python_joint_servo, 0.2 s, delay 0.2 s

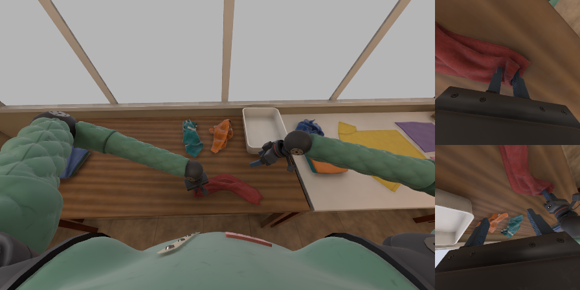R joints 40 68 -65 140 59 -58 19, 500 -187 215, 23 46 -86, -78 61 12, 81. L joints 71 39 -120 128 50 -68 -56, 432 103 17, 0 0 -100, -39 92 0, 22. Torso joints 842. Base. Head 0 52. Camera 136 -3 793, 61 0 -79, 0 -100 0
right.servo_j([0.698, 1.193, -1.134, 2.451, 1.028, -1.012, 0.336])
right.gripper.move(0.081)
left.servo_j([1.245, 0.682, -2.102, 2.228, 0.868, -1.192, -0.982])
left.gripper.move(0.022)
torso.move(0.842)
base.move(0.000, 0.000, 0.000)
head.move(0.000, 0.908)

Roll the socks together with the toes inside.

left.servo_j([1.239, 0.676, -2.100, 2.223, 0.865, -1.195, -0.971])
left.gripper.move(0.008)
head.move(0.002, 0.907)
